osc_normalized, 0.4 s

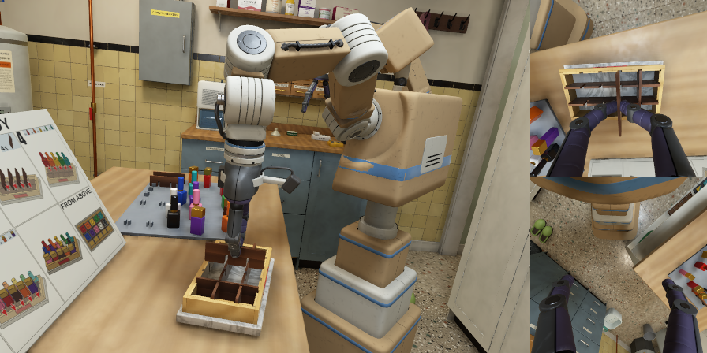R 279 51 1140, 0 0 -100, 0 100 0, 126, tips 0 -74 146, 0 74 147. L -56 712 955, 4 -5 -100, -58 81 -6, 0, tips 0 8 145, 0 -6 146. Base. Camera -418 1071 1223, 64 -72 -27, -73 -68 10

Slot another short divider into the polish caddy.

[0.000, 0.000, 0.000, 0.000, 0.000, 0.000, -1.00, 0.000, 0.000, 0.000, 0.000, 0.000, 0.000, 0.002, -0.002, -0.009, 0.003, 0.008, 0.010, 1.00, 0.000, 0.000, 0.000, 0.000, 0.000, 0.000, 0.000, 0.000, 0.000]
